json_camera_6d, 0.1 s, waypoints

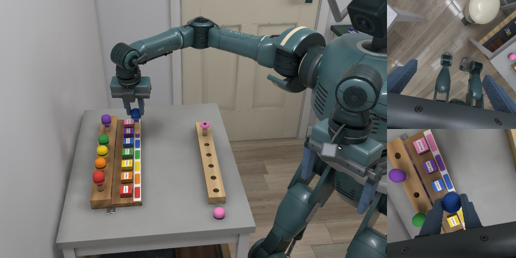R -179 -57 1270, 3 67 74, 100 2 -6, 30. L 259 110 759, 0 83 55, -64 -43 64, 110. Base. Camera 819, 0 -83 -55
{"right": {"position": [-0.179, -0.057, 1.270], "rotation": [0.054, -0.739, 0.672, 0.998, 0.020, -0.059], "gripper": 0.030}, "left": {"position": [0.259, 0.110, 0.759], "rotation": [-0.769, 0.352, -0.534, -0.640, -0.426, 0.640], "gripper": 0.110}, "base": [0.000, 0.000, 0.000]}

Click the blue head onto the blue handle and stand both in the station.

{"right": {"position": [-0.278, -0.050, 1.297], "rotation": [-0.034, -0.739, 0.673, 0.999, -0.019, 0.031], "gripper": 0.020}, "left": {"position": [0.259, 0.110, 0.759], "rotation": [-0.769, 0.353, -0.533, -0.640, -0.426, 0.640], "gripper": 0.110}, "base": [0.000, 0.000, 0.001]}
